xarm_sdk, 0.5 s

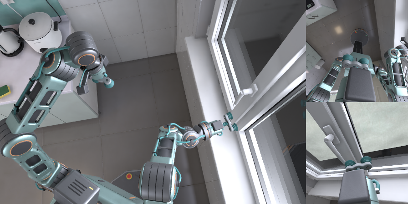R 563 -332 1394, 70 -71 -8, -71 -70 -8, 40. L 442 123 1611, 0 0 -100, 0 -100 0, 40. Camera 232 -224 2301, 28 22 -93, 43 -90 -8
right.set_servo_cartesian([563.4, -332.3, 1393.9, -134.9, -83.5, -90.5])
right.set_gripper_position(850)
left.set_servo_cartesian([442.5, 122.7, 1611.3, 180.0, 0.0, 0.0])
left.set_gripper_position(850)

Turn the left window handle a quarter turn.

right.set_servo_cartesian([576.4, -343.2, 1389.7, -130.1, -83.7, -95.8])
left.set_servo_cartesian([442.1, 122.9, 1611.4, 180.0, 0.0, 0.1])
